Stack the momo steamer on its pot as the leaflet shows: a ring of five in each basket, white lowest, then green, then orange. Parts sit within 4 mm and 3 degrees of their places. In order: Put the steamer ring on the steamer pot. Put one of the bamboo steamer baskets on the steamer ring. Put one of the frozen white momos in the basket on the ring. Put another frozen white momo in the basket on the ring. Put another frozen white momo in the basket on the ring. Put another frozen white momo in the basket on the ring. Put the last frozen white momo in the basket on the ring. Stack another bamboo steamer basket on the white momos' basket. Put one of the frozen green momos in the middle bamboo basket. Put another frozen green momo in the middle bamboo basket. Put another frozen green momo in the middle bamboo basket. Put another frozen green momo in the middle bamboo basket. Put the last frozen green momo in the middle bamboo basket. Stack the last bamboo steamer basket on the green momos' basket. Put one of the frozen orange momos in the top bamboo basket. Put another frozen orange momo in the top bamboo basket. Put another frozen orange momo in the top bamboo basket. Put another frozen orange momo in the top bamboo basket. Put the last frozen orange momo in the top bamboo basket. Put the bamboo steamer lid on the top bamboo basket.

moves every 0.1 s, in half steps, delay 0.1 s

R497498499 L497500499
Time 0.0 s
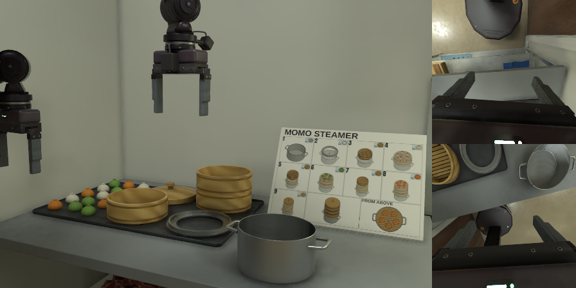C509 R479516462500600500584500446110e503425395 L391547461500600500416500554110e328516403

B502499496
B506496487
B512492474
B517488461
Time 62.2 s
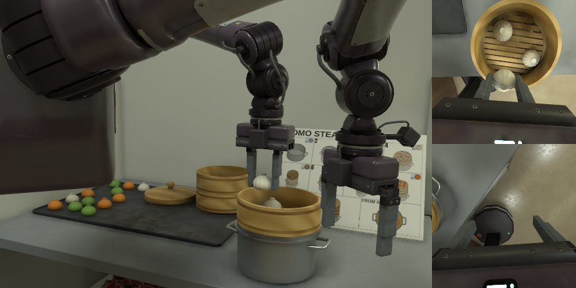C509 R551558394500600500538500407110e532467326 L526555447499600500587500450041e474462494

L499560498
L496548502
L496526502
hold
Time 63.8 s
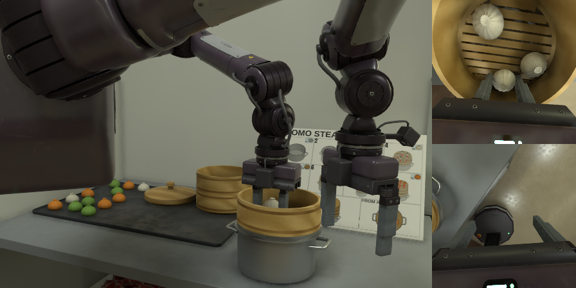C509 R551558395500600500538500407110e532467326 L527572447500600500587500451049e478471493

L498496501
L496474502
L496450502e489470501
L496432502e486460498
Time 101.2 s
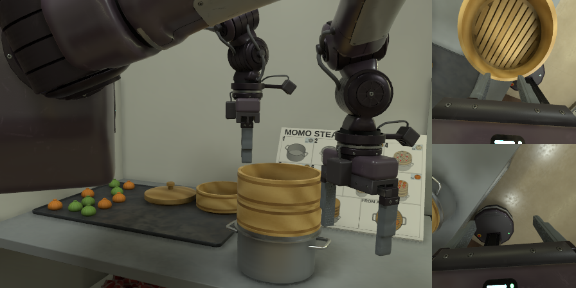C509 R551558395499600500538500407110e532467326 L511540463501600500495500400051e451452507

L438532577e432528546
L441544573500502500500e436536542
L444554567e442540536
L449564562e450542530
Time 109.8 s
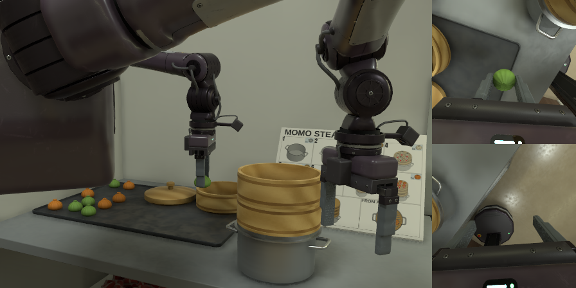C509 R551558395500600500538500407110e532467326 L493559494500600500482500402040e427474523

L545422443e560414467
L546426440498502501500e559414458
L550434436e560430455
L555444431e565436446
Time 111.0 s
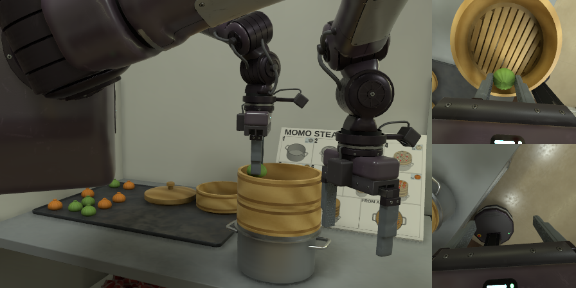C509 R551558395500600500538500407110e532467326 L521550460500600500480500402040e463455500

L496526502e513520500
L497506499
hold
hold
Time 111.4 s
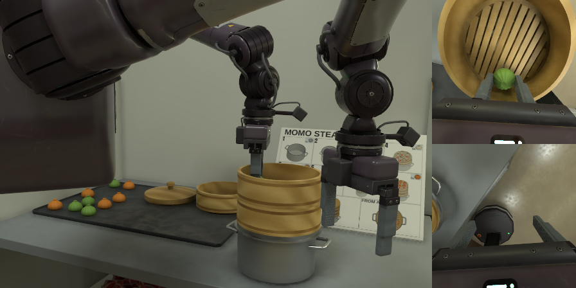C509 R551558395500600500538500407110e532467326 L521553460500600500480500402040e464457501

hold
hold
L496500502
L496500505
hold
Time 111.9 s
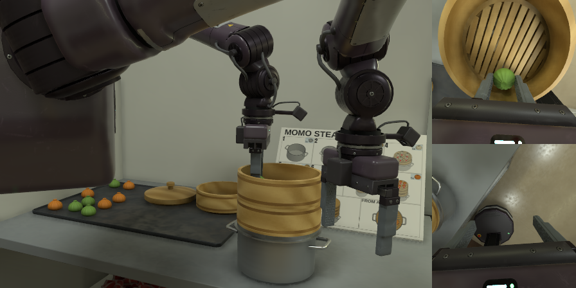C509 R551558395500600500538500407110e532467326 L521553460500600500480500402040e464457501

hold
hold
L496506497
L496514497
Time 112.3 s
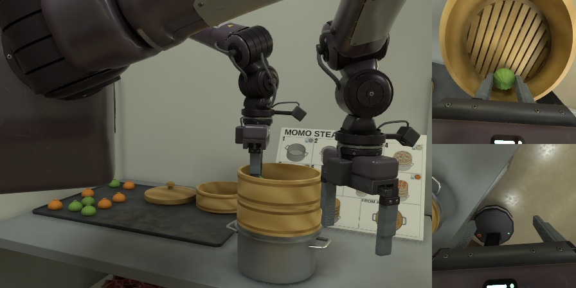C509 R551558395500600500538500407110e532467326 L520554460500600500480500402040e464457501

L497512499
L497508499
hold
hold
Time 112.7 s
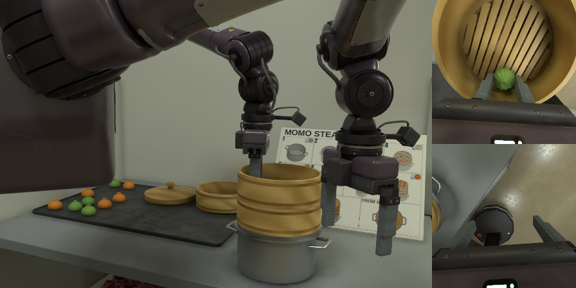C509 R551558395500600500538500407110e532467326 L520556460500600500480500402040e465458502

L497500499500500500510
L497500499500500500509
hold
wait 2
L498500501
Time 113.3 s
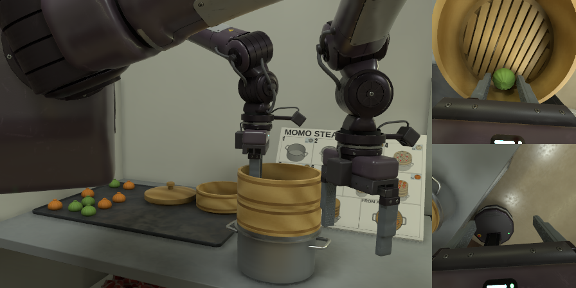C509 R551558395499600500538500407110e532467326 L520556460500600500480500402049e465458501

L498496501
L497476499
L497454499
L494436501
L491428505
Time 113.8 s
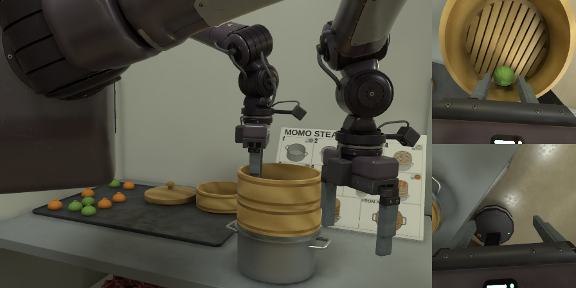C509 R551558395499600500538500407110e532467326 L520550460500600500480500402049e462454502

L471446517
L448470534501498502503
L428494548500494500500
L418514555500492500500e427514546
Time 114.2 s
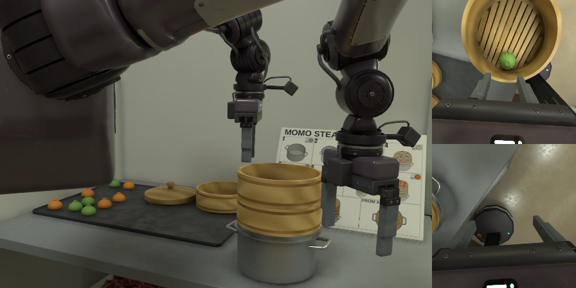C509 R551558394499600500538501407110e532467326 L510540467500600500482500402049e450453508

L417532554500490500500
L424546548500490500500
L431560545501490502500
L435568540501490502500
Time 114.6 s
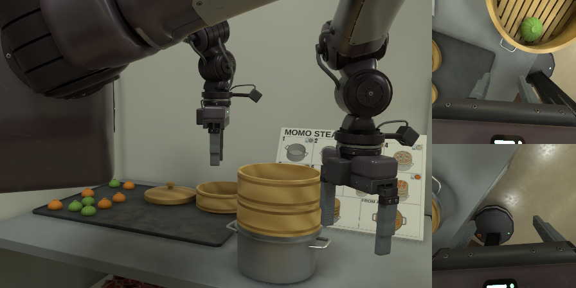C509 R551557395500600500538500407110e532467326 L495548477501600500489500401052e434461518

L437572539501488502500
L439574538500488500500
L440574537500490500500
L440574536500490500500
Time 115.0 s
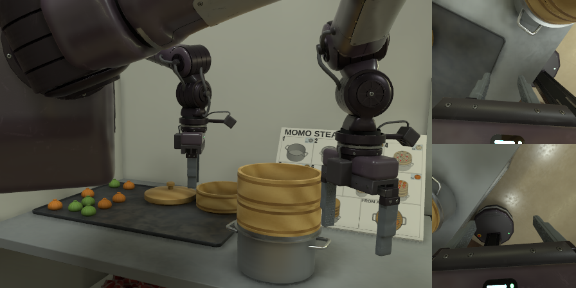C509 R551558395499600500538500407110e532467326 L480567487500600499498499400052e421473523

L438570536502490499500e429572507
L433562541502490499500e414578499
L425552547500488500500e402562485
L421542552500488500500e398546472
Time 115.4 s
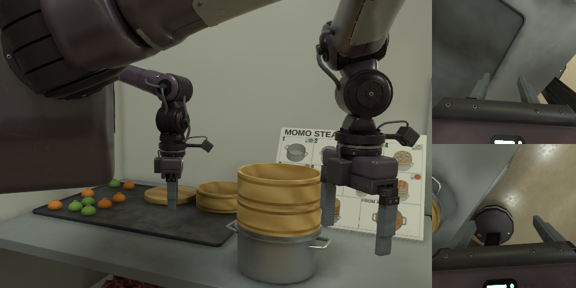C509 R551558395499600500538500407110e532467326 L468580495500600499505499400052e401489522

Re501500506 L418530551502490499500e399528462
L415518553502490499500e404512453
L406508562503488501500e405496446
L410502557501488502500e420484449
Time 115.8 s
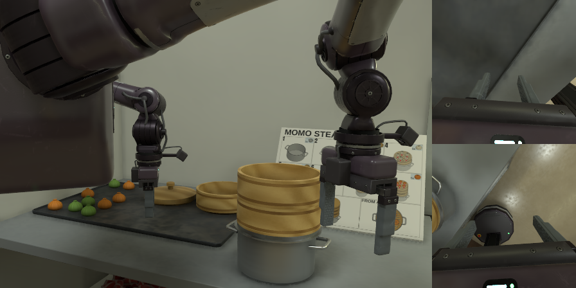C509 R551558395499600500538500407110e532467327 L449586508500600500514500401052e377492512

L415500553500490500500e436482450
L414498556500490500500e441488447
L414498556500490500500e449494450
L416498555502490499500e459492456
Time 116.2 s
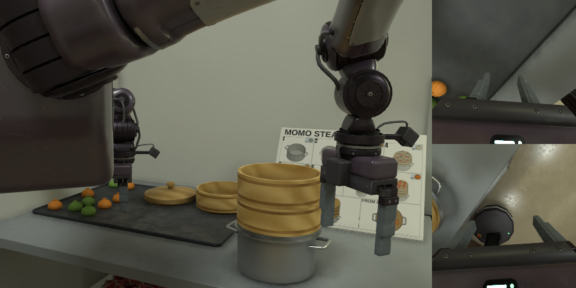C509 R551558395500600500538500407110e532467327 L430586521500600499522499402052e363489499

L414498556503490501500e469494462
L413498554501488502500e477494469
L413500554500488500500e483494475
L414500556500490500500e489494483
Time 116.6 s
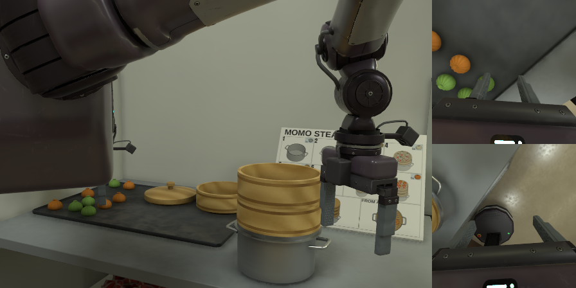C509 R551558395500600500538500407110e532467327 L411586534500600500530500405052e357488491

L417500554500492500500e493494490
L424500548e499494498
L439500538e501496502
L456504525503498501500
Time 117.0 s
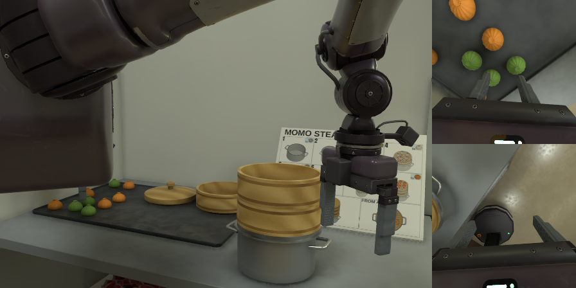C509 R551557395500600500538500407110e532467327 L393587546500600499534499406052e356487490

L479502511
hold
L499498498
hold
L499502498
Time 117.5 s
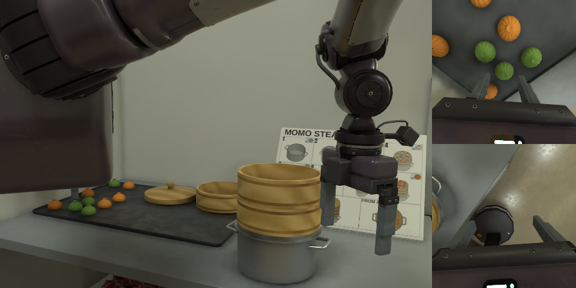C509 R551557395500600500538500407110e532467327 L389587548500600500535500406052e356486490

L499516498
L499530498
L502536499
L499536498
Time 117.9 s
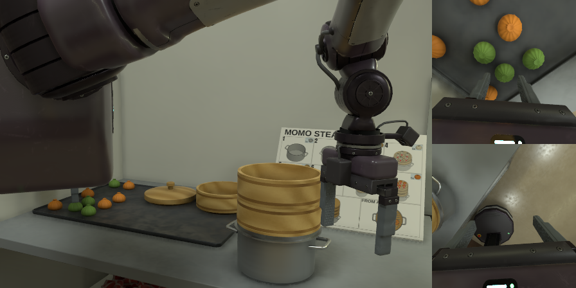C509 R551557395500600500538500407110e532467327 L389592548500600500535500406052e358488492

L498528496500500500500e507514510
L498520496
hold
L501500497
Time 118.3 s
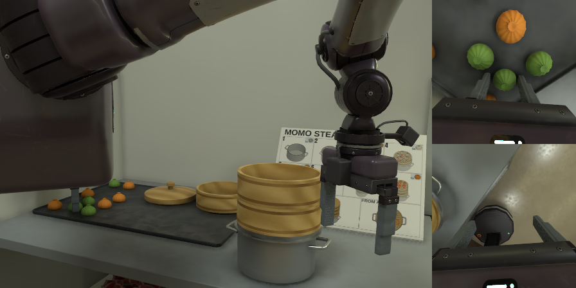C509 R551557395500600500538500407110e532467327 L389598548500600500535500406052e359490493

L501498497
L499498498500500500460
L499498498500500500460
L499498498500500500460
hold
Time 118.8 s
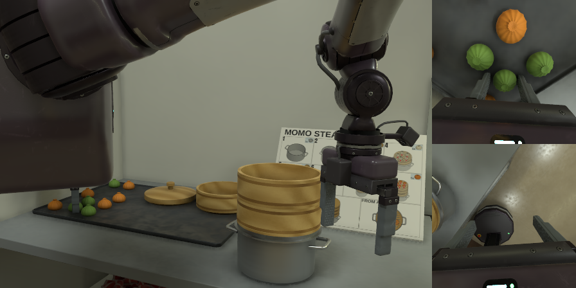C509 R551558395500600500538500407110e532467327 L390598548500600500535500406052e359490493

hold
L498498496500500500460
L498498496500500500490
L499498498500500500490
L499486498500500500490
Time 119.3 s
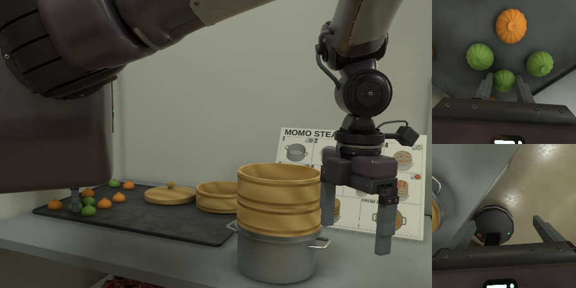C509 R551557395500600500538500407110e532467327 L390598548500600500535500406041e359489494

L499464498
L502444495
L507432492
L525438483e495474491
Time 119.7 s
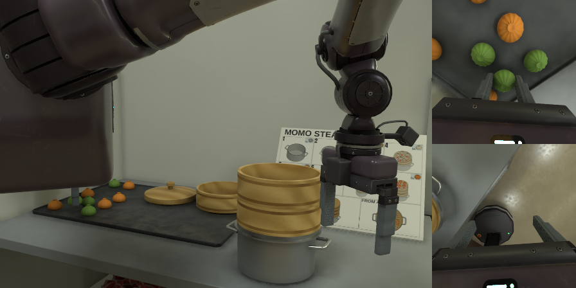C509 R551557395500600500538500407110e532467327 L390590548500600500535500406041e357485490

L556456469e504474503
L579474457500500500500e512474514
L591490449
L593498445
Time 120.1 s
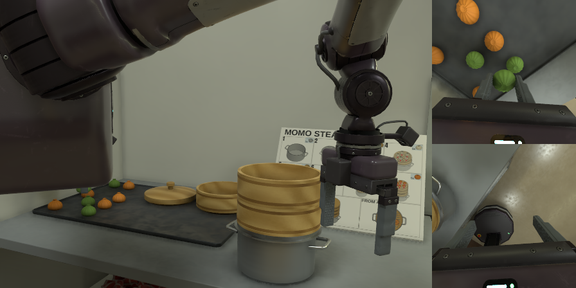C509 R551557395500600500538500407110e532467327 L404581541500600500535500406041e359481492

L592498446499498498500
L592498446
L593498445e537522546
L594498447500498500500
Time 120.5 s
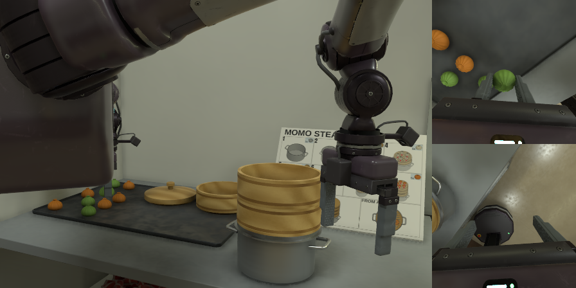C509 R551557395500600500538500407110e532467327 L424581529500600500536500407041e365484500

L594498447
L593498445
L593498445
L593496445
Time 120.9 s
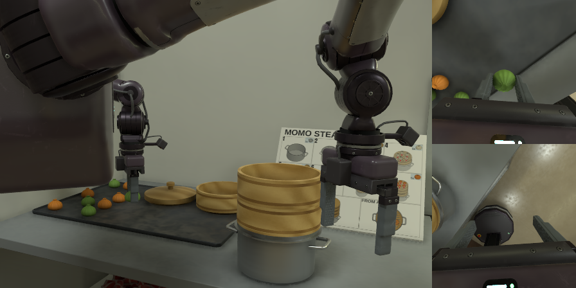C509 R551558395500600500538500407110e532467327 L446581517500600500537500407041e379487513

L593494445500498500500
L592486446
L591474449
L584460450e600504527
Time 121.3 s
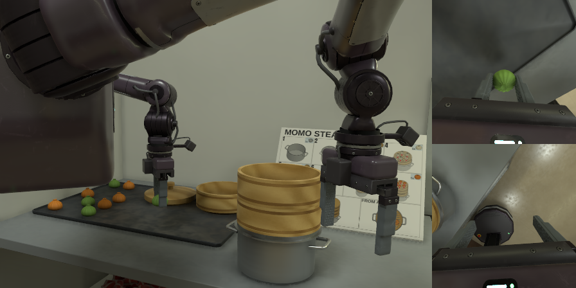C509 R551558395500600500538500407110e532467327 L467579506500600500538500407041e401491522

L579448453499498498500e595490519
Re500500504 L572440456e592466509
L565432460500498500500e585446504
L561424466e580430493
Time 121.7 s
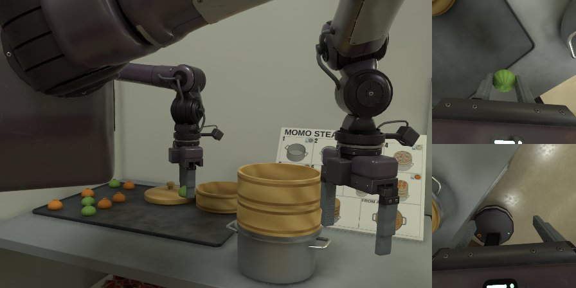C509 R551558395500600500538500407110e532466327 L484568496500600499539499408041e420484525

L560420464e576428486
L562420464e573426476
L567424459500498500500e575418466
L570432457e574418455
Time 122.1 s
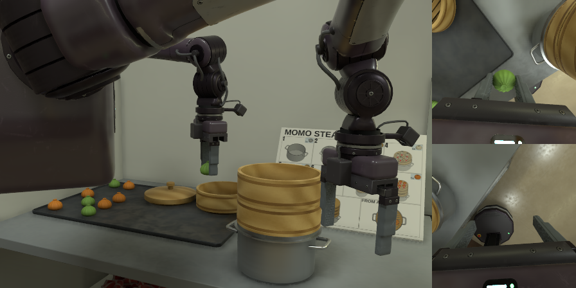C509 R551558395500600500538500407110e532467327 L498551488500600500539500408041e436467520

L577442454e576418443
L585454452e580424432
L589468450499498498500e583448430
L591480449
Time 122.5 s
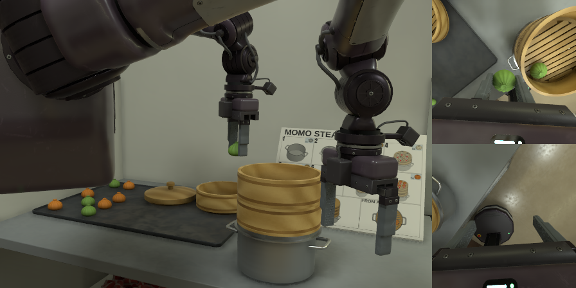C509 R551557395500600500538500407110e532466327 L519538477500600500541500409041e452451506

L591490449
L589502450
L581512452
L562526464
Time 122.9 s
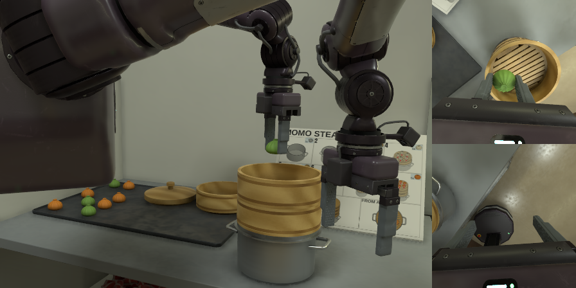C509 R551558395500600500538500407110e532466327 L537538467499600499541500409041e470452492

L533550481
L509562495
L498558501
L496542502
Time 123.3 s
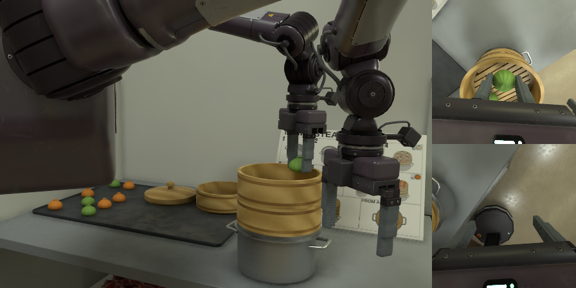C509 R551558394500600500538501407110e531466326 L544549463500600500541500409041e476459489

L496520500
L496504500
hold
hold
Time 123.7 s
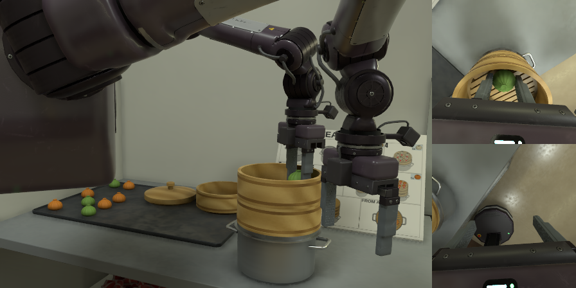C509 R551558395500600500538500407110e531466326 L544553463500600499541499409041e477460489

hold
L498508501
L498518501
L498518501
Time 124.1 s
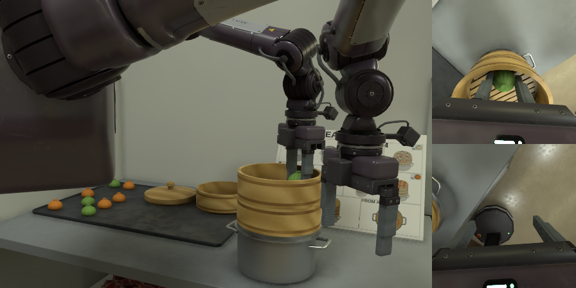C509 R551558395499600500538500407110e532466326 L544556463500600499541499409041e477461489

L496512502
L496508500
L496506500502498499510
L498502501502498499508
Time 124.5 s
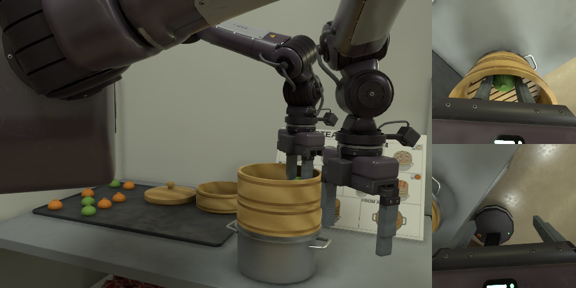C509 R551558395500600500538500407110e532466326 L544558463500600500542500409041e478463490

L498502501500500500500
hold
L496494500
L496472500500500500500
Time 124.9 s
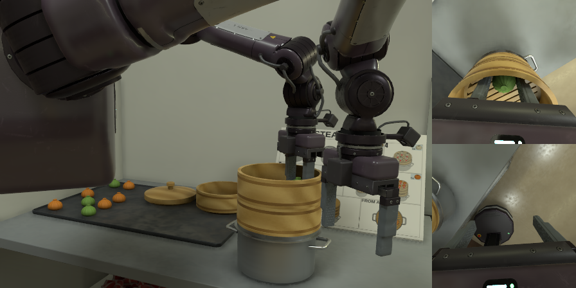C509 R551558395499600500538500407110e532466326 L544558463500600500541500409049e478463490

L496450500
L496432500
L490424503
L469440518500498500500
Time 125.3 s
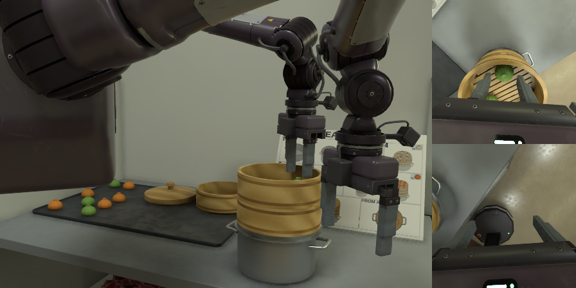C509 R551558394499600500538501407110e531466326 L543542464500600500542500409049e475456489

L444464536500496500503
L425482550500492500500e440480549
L411496559500488500500e427478551
L405506560498486501500e423492555
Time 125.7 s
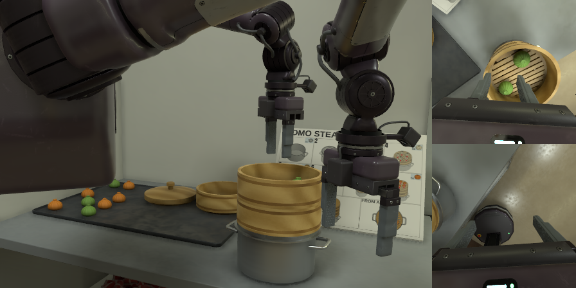C509 R551558395499600500538501407110e532466326 L529539473501600500547500412052e460451500

L407514559498484501500
L412526556501482502500
L416538555501482502500
L420552550501482502500
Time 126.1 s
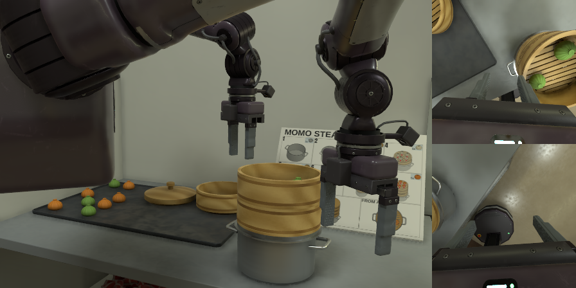C509 R551558395500600500538500407110e532466326 L509545486500600500558500419052e442455513

L426564545500482500500
L432572542500482500500
L435576540501484502500
L439578538501484502500e454560524
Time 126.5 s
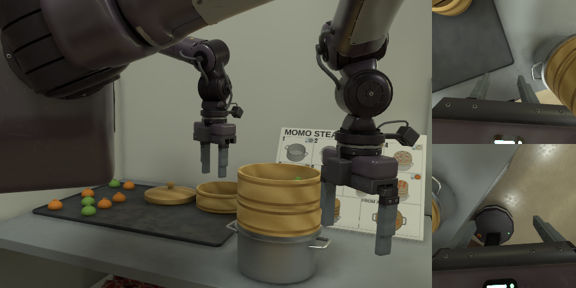C509 R551557395500600500538500407110e532466327 L494561496500600500568500427052e429466521

L439578538500482500500e444572522
L433574541502482499500e434572516
L430568543502482499500e429568507
L424558546500482500500e419562499
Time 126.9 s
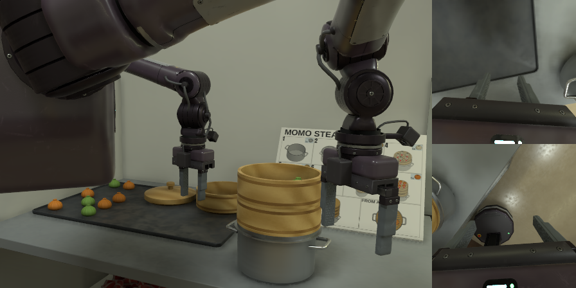C509 R551557395500600500538500407110e532466327 L480578506500600500578500437052e413483524

L418544551500484500500e410548488
L413530554502484499500
L409520556502482499500
L409510556500482500500e416516467
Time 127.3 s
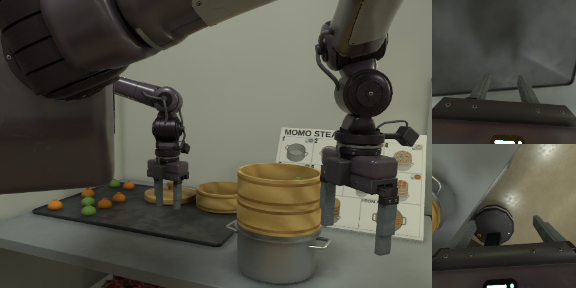C509 R551557395500600500538500407110e532467327 L461586518500600500586499448052e391493519

L409502556501482502500e427506463
L409498558501482502500e436498463
L410496557500482500500e442492462
L409498556500484500500e450484465
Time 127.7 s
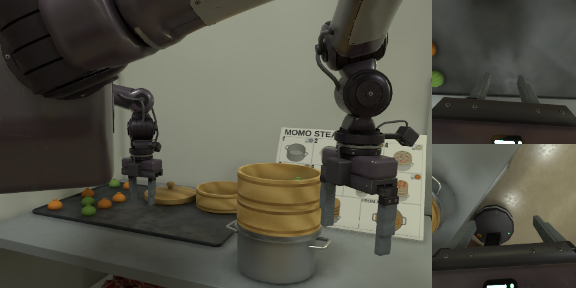C509 R551557395500600500538500407110e532467327 L441586532500600499592500461052e375492510

L410498557502484499500e462482470
L410498557503482501500e468488474
L409498558501482502500e476496476
L409498558500482500500
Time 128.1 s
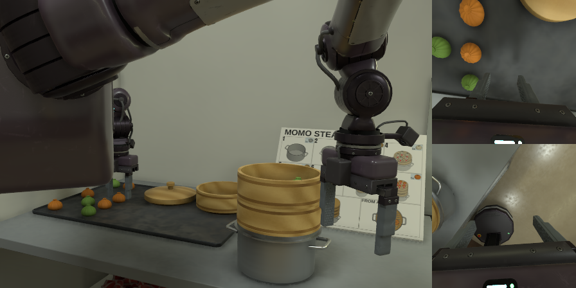C509 R551558395500600500538500407110e532467327 L420586545500600500596500473052e367490503

L412498556500484500500
L411500555500488500500e499478498
L416500550502492499500
L433502541503496501500
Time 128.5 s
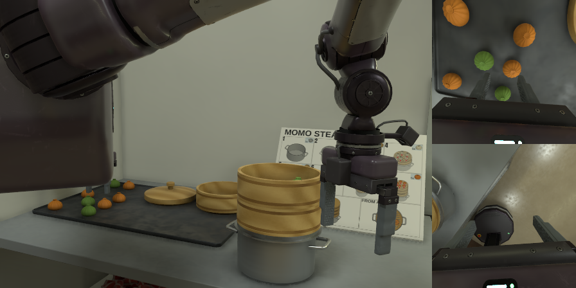C509 R551557395500600500538500407110e532466327 L401587558501600499598499482052e365486501

L456504527501498502500
L477502512
L492500502
hold
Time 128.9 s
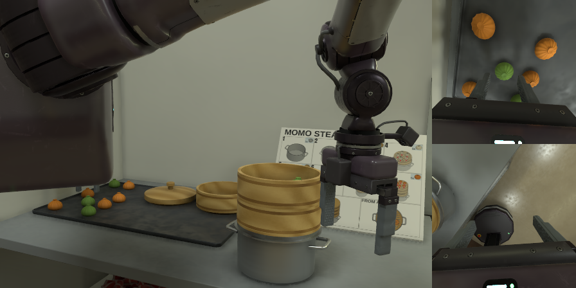C509 R551558395500600500538500407110e532467327 L395587562500600500599500483052e366486502

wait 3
L500498496
L502498495
hold
hold
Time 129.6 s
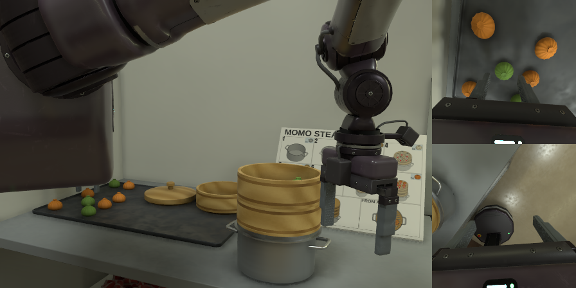C509 R551557395500600500538500407110e532466327 L395587562500600500599500483052e366486502

hold
L496514497
L496532497
L499538498
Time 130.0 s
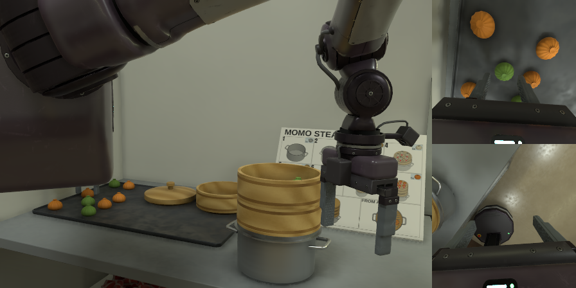C509 R551557395500600500538500407110e532466327 L395591562500600500599500483052e367486503

L502536499
L499528498
L499518498
hold
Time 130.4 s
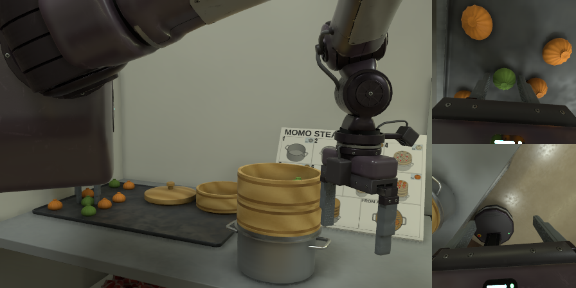C509 R551558395500600500538500407110e532466327 L395598562500600500599500483052e369487505

L498500496
L498498496502500499460
L499498498500500500460
L501498497500500500460e499506503
